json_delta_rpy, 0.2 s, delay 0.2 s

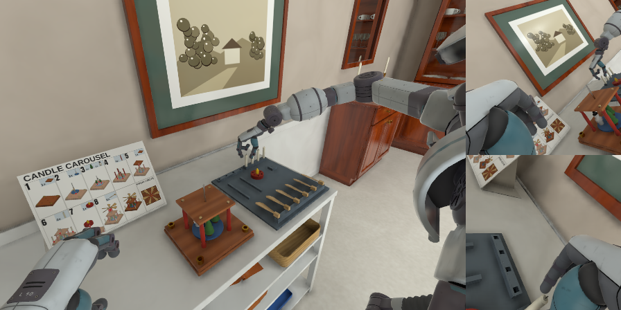R 848 -222 93, 4 2 -100, 87 50 4, 15, tips 21 33 153, 23 83 155, 9 55 93. L 559 600 295, 37 -35 -86, -61 60 -51, 62, tips 22 -17 153, 30 -99 154, 6 -99 154. Camera 224 640 664, 56 -68 -47, -77 -63 -2

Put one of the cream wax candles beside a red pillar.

{"right": {"position": {"x": 0.1, "y": -0.1, "z": 0.0}, "grip": 0.04, "thumb": {"thumb_x": 0.1, "thumb_y": 2.1, "thumb_z": 0.0}, "index": {"index_x": 1.2, "index_y": -2.7, "index_z": 0.1}}, "left": {"position": {"x": 0.1, "y": -0.1, "z": 0.0}}}
